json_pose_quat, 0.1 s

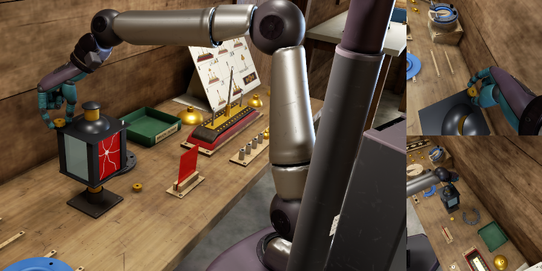R 545 265 231, 0 0 -100, 52 85 0, 8, tips 2 30 125, 29 62 126, 7 44 70, -9 39 64, -21 40 56. Camera -295 596 665, 65 -60 -46, -64 -76 8
{"arm": {"position": [0.545, 0.265, 0.231], "rotation": [0.000, -0.270, -0.963, -0.001], "gripper": 0.008, "thumb": [0.002, 0.030, 0.125], "index": [0.029, 0.062, 0.126], "middle": [0.007, 0.044, 0.070], "ring": [-0.009, 0.039, 0.064], "little": [-0.021, 0.040, 0.056]}}

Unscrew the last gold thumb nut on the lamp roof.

{"arm": {"gripper": 0.017, "thumb": [0.017, 0.024, 0.125], "index": [0.015, 0.068, 0.126], "middle": [0.007, 0.044, 0.069], "ring": [-0.009, 0.040, 0.064]}}
